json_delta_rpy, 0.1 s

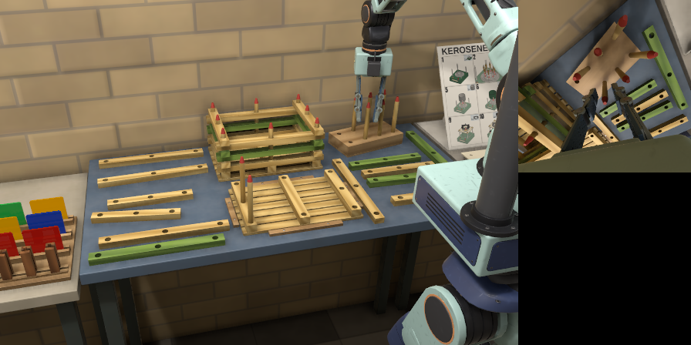R 609 30 115, 0 0 -100, -34 -94 0, 34. Base. Camera -641 627 726, 84 -19 -51, -22 -97 -1

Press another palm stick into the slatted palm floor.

{"arm": {"grip": 0.00}}
